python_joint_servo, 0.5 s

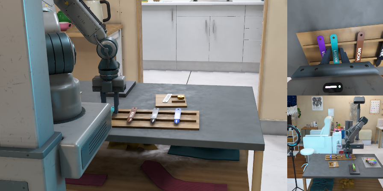R joints -35 50 -52 135 78 38 98, 401 -61 28, -1 0 -100, 4 -100 0, 31. Torso joints 566. Base. Camera -912 -427 508, 94 17 -30, 18 -98 -2
arm.servo_j([-0.613, 0.876, -0.913, 2.355, 1.363, 0.669, 1.712])
arm.gripper.move(0.031)
torso.move(0.566)
base.move(0.000, 0.000, 0.000)

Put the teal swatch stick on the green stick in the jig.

arm.servo_j([-0.611, 0.878, -0.909, 2.354, 1.368, 0.667, 1.705])
arm.gripper.move(0.012)
